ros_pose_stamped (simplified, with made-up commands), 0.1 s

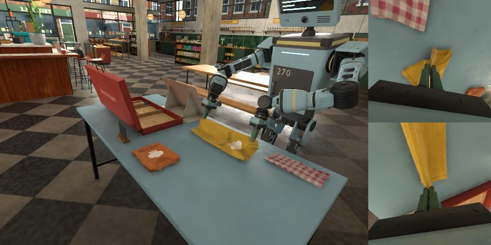R 553 -236 92, 31 -8 -95, 94 18 29, 3. L 491 130 93, 28 5 -96, 94 18 28, 5. Base. Camera 1279 724 588, -46 -78 -41, -87 49 4
right_pose: {position: {x: 0.5532, y: -0.2364, z: 0.0924}, orientation: {x: 0.638, y: 0.752, z: 0.069, w: 0.147}}
right_gripper: {position: 0.0033}
left_pose: {position: {x: 0.4912, y: 0.1302, z: 0.0928}, orientation: {x: 0.632, y: 0.762, z: 0.111, w: 0.091}}
left_gripper: {position: 0.0047}
base: {forward: 0.0000, left: 0.0000, turn_left: 0.000}

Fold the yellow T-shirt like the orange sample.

right_pose: {position: {x: 0.5424, y: -0.2386, z: 0.0783}, orientation: {x: 0.638, y: 0.751, z: 0.076, w: 0.154}}
right_gripper: {position: 0.0001}
left_pose: {position: {x: 0.4804, y: 0.1279, z: 0.0797}, orientation: {x: 0.631, y: 0.760, z: 0.122, w: 0.099}}
left_gripper: {position: 0.0065}
base: {forward: -0.0002, left: 0.0001, turn_left: 0.000}
